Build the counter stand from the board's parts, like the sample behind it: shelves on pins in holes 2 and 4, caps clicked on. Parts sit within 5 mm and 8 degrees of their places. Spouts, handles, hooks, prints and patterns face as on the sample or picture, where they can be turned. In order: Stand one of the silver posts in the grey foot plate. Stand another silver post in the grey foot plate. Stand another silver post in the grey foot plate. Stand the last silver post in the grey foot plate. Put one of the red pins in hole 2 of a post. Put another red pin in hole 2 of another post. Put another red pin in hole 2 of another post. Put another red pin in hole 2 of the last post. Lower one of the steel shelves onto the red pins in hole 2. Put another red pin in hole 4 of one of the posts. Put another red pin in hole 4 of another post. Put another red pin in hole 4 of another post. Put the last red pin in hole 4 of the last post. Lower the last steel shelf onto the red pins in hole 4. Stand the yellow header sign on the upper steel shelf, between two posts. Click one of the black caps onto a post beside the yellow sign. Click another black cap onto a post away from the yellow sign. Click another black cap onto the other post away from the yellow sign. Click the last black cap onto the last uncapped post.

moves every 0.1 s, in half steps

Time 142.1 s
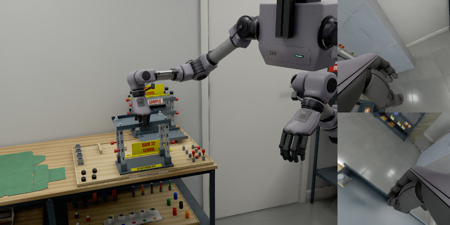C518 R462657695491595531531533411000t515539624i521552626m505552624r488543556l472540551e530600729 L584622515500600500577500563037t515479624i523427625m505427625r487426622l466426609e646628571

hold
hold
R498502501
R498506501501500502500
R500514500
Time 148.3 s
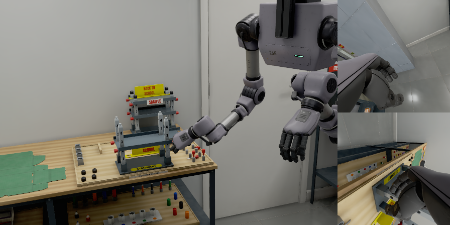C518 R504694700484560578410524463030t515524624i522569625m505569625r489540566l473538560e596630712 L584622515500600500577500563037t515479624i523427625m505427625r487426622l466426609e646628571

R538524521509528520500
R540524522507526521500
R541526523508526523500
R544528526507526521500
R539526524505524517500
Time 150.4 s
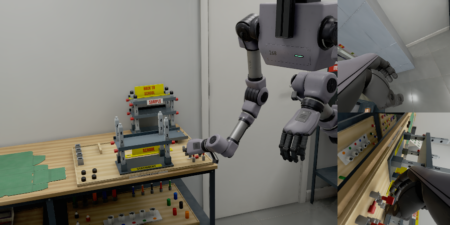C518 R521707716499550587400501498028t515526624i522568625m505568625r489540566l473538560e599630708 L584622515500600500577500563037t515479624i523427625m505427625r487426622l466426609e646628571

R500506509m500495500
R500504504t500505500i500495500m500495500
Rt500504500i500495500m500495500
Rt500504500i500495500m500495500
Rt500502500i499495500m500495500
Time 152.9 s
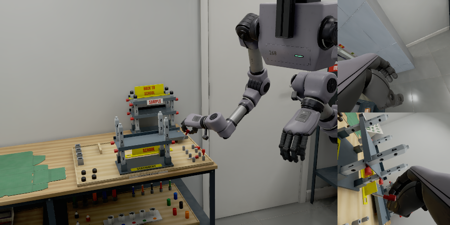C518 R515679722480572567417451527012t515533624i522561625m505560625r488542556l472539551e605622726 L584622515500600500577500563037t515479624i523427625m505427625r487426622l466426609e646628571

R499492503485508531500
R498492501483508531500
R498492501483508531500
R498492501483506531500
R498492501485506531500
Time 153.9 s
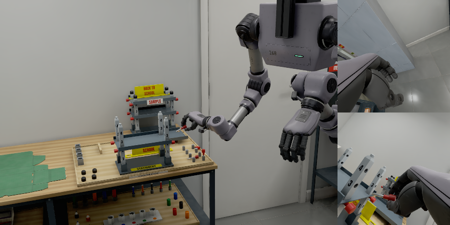C518 R511672720445568549461427557012t515533624i522561625m505560625r488542556l472539551e606622726 L584622515500600500577500563037t515479624i523427625m505427625r487426622l466426609e646628571

R482476484484510529500
R480478478485508526500
R482478479487506521500
R486484482491504515500
R490490487495502509500
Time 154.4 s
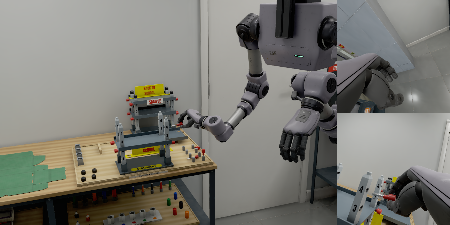C518 R506666715435561545480429567012t515533624i522561625m505560625r488542556l472539551e603625721 L584622515500600500577500563037t515479624i523427625m505427625r487426622l466426609e646628571

R495496493
hold
R501500502500500500500
hold
R500500500
R498500501499498503500
R496502502498498505500
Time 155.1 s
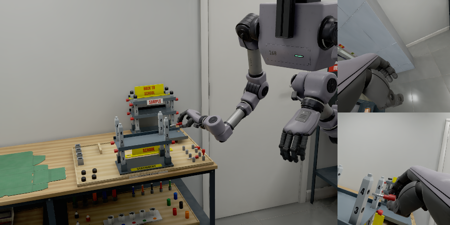C518 R506666715434561545480429568012t515533624i522561625m505560625r488542556l472539551e602625721 L584622515500600500577500563037t515479624i523427625m505427625r487426622l466426609e646628571

R495504502497496508500
R493504499497494508500i499492497m500495498r500501500l500501500
R491504500497494508500
R488504499499494507500
R488502499
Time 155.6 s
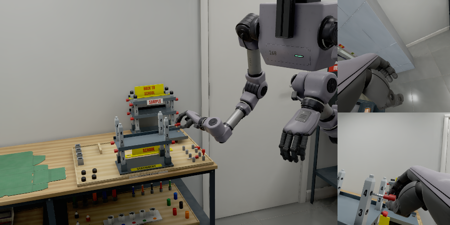C518 R503667715428557540482429568012t515533624i522561625m505560625r488543556l472540551e601625722 L584622515500600500577500563037t515479624i523427625m505427625r487426622l466426609e646628571

R488500497
R489500496
hold
R497500499
hold
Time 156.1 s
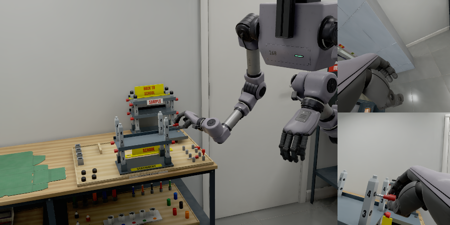C518 R501667714428557540482429568012t515533624i522561625m505560625r488543556l472540551e599626721 L584622515500600500577500563037t515479624i523427625m505427625r487426622l466426609e646628571

hold
hold
R497500499
R495500498500502500500
R487500495
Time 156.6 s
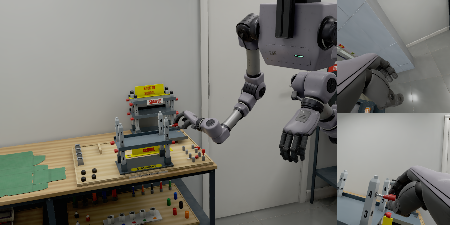C518 R500667714428557540483429568012t515533624i522561625m505560625r488543556l472540551e599626721 L584622515500600500577500563037t515479624i523427625m505427625r487426622l466426609e646628571

R482500493500502500500
R481498495
R482498495
R488500497
R493500499t501510497i500494498m500496498
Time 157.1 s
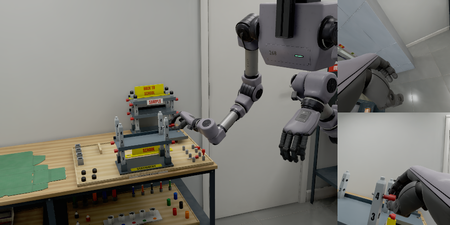C518 R496667712428557541483429569012t515533624i522561625m505560625r488543556l472540551e595627719 L584622515500600500577500563037t515479624i523427625m505427625r487426622l466426609e646628571

R496500500t500503499i500498499m500499499
R497500497t500499500i500501500m500501500
R497500499
Ri500501500m500501500
Rt500499500i500501500m500501500
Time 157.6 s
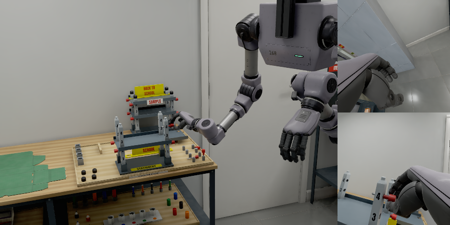C518 R495667712428557541483429569016t514531624i522562625m505562625r488543556l472540551e594628719 L584622515500600500577500563037t515479624i523427625m505427625r487426622l466426609e646628571

Rt500497500i500503500m500503500
Rt500496500i500504500m500503500
Ri500502500m500503500
Ri500501500m500502500r500499503l500499503
Ri500501500r500497506l501498505
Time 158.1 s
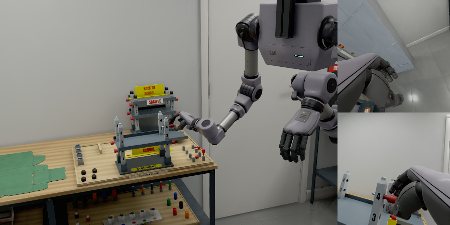C518 R495667712428557541483429569023t514528624i522566625m505566625r488542557l472540553e594628719 L584622515500600500577500563037t515479624i523427625m505427625r487426622l466426609e646628571

Rt501499500i500502500m500502500r500497507l501498506
R503498497t501497500i500503500m500503500r500499506
R508492494i500503500r500500504l500499503
R519486489r500500503
R527482488499500498500l500500502
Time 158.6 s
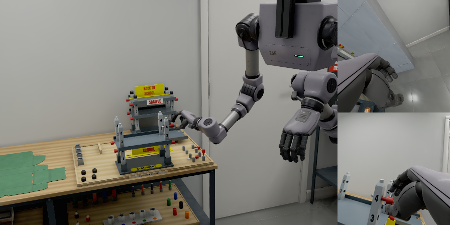C518 R498664710428557541483429569029t515525624i522569625m505569625r489540566l473537559e596627719 L584622515500600500577500563037t515479624i523427625m505427625r487426622l466426609e646628571

R536486488496502495500l500500501
R543494494494504492500
R545514504489506485500
R544534516484508479500m500499500
R539550524481508476500t500502500
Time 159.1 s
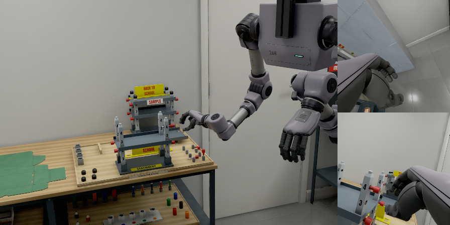C518 R510669711439570537478440577029t515525624i522569625m505568625r489540566l473538559e606625719 L584622515500600500577500563037t515479624i523427625m505427625r487426622l466426609e646628571

R534560529480510474500t500506499i500497500m500497499r500500499l500500499
R530566533479512472500t500501500i500498500m500500501r500500501l500500501
R525570533479512472500t500503500m500498500r500500499l500500499
R525572533479512472500t500497501m500501501r500500501l500500501
R526572530478512470500
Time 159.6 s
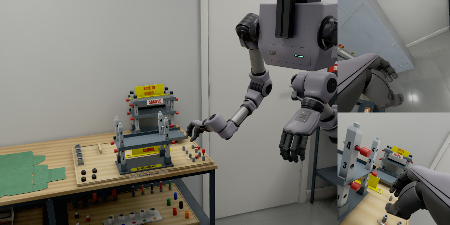C518 R519689720464589526474463589025t515527624i522567625m505567625r489540566l473537559e607623723 L584622515500600500577500563037t515479624i523427625m505427625r487426622l466426609e646628571

R526576528480512469500m500501500
R524576524483510471500t500499500
R520568522484508474500
R517556519486508478500l500500499
R511540515491506484500
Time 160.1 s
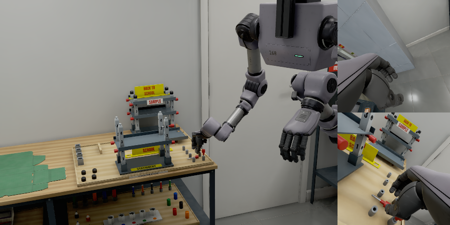C518 R526707726488598514476484596027t515526624i522567625m505568625r489540567l473538560e602623725 L584622515500600500577500563037t515479624i523427625m505427625r487426622l466426609e646628571

R506524508496504491500
R506510504498502495500
R503502501
hold
hold
R498504501
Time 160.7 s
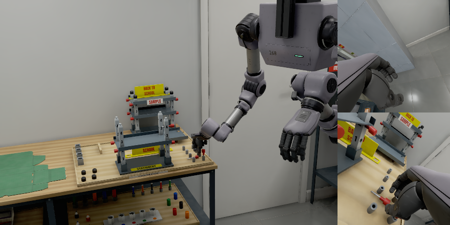C518 R526709726491599512476486596027t515526624i522567625m505568625r489540567l473537559e600624726 L584622515500600500577500563037t515479624i523427625m505427625r487426622l466426609e646628571

R497510503
R498516505
R498522505
R498524505501500502500
R497524503t500502500i500499500m500498500
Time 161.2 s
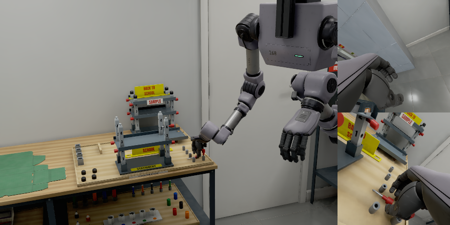C518 R526714728491599513476486596027t515526624i522567625m505568625r489540567l473537559e598625724 L584622515500600500577500563037t515479624i523427625m505427625r487426622l466426609e646628571

R499518503t500505500i500496500m500495500
R498510501
Rt500505500i500496500m500495500
Rt500504500i500496500m500495500
Rt500504500i500496500m500495500
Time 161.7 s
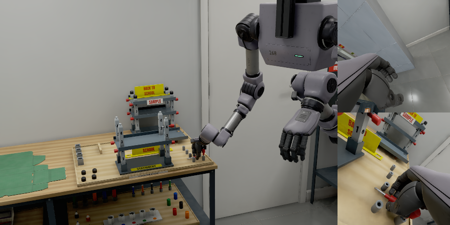C518 R525717728491599513476486596016t515531625i522562625m505561625r489540567l473537559e597626722 L584622515500600500577500563037t515479624i523427625m505427625r487426622l466426609e646628571

Rt499500500i500496500m500497500
Ri500496500m500500499
Rt500504499i500499500m500498499r500500499
Rt501510497i500498499m500495498r500500498l500500499
Rt501515495i500496498m500493497r500500497l500500497
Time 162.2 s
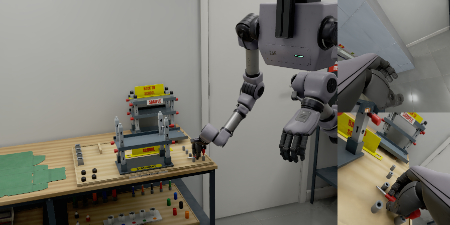C518 R525717728491599513476485596013t515532624i522560625m505559625r489540566l473537559e597626722 L584622515500600500577500563037t515479624i523427625m505427625r487426622l466426609e646628571

R502502499t501516495i500494498m500492497r500500497
Rt501514496r500500497l500500498
Rr500500497l500500498
Rm500491496r500500497l500500498
Rr500500497l500500498
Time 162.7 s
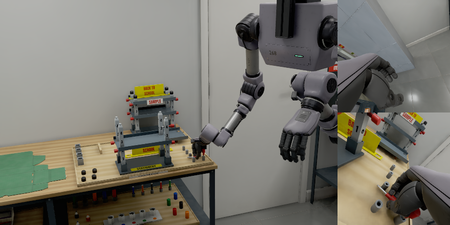C518 R526717728491599513476485596011t515534624i522560625m505560626r489540561l473538555e597626722 L584622515500600500577500563037t515479624i523427625m505427625r487426622l466426609e646628571

hold
R500498500r500501497l500501498
R500494500
R500484500
R500472500r500501499l500501499
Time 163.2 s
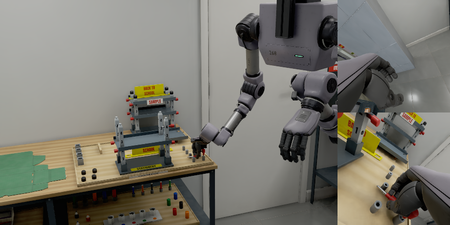C518 R526715728491599513476485596011t515534624i522559625m505559626r488541557l473538553e598625723 L584622515500600500577500563037t515479624i523427625m505427625r487426622l466426609e646628571

R498458501
R493448505502500499500
R484442507503498503500r500501499l500501499
R474434511504494505500
R466430517507492506500
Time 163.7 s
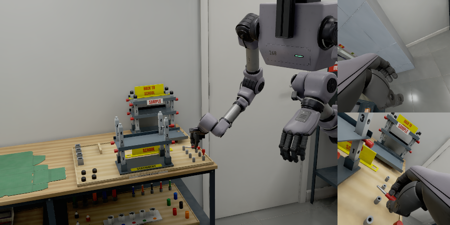C518 R523702729489598514475484596011t515534624i522559625m505559626r488542556l472540551e599620732 L584622515500600500577500563037t515479624i523427625m505427625r487426622l466426609e646628571

R455428522510490509500
R447424523511486510500
R444422527514486511500
R446426526516488511500
R444428522516488511500
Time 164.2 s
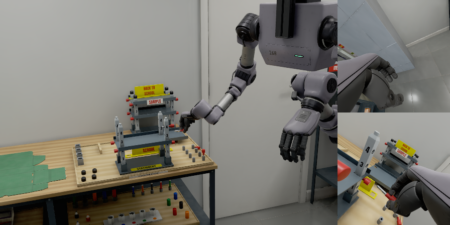C518 R508679736478595523466470589011t515534624i522559625m505559626r488543556l472540551e591612745 L584622515500600500577500563037t515479624i523427625m505427625r487426622l466426609e646628571

R452434521513490510500
R458442519512494508500
R468458512510496507500
R481474506507498506500
R491488504
